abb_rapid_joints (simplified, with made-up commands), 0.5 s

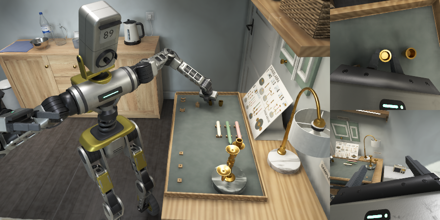R joints -40 54 95 135 -40 62 -41, 260 -298 521, 69 72 -7, 69 -63 36, 110. L joints 102 121 -134 89 47 -57 -78, 85 710 38, -16 47 -87, 95 32 0, 29. Torso joints 470. Base. Camera 992 -391 983, -64 50 -58, 64 76 -6
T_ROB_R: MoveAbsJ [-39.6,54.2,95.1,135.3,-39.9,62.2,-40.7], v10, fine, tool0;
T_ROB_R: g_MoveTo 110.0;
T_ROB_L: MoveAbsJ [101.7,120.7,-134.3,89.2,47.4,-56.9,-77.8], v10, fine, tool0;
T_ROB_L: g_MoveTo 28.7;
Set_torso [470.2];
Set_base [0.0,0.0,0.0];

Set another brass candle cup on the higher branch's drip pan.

T_ROB_R: MoveAbsJ [-39.6,54.2,95.1,135.3,-39.9,62.3,-40.7], v10, fine, tool0;
T_ROB_L: MoveAbsJ [98.3,122.2,-127.7,93.0,48.7,-60.7,-78.8], v60, fine, tool0;
T_ROB_L: g_MoveTo 18.8;
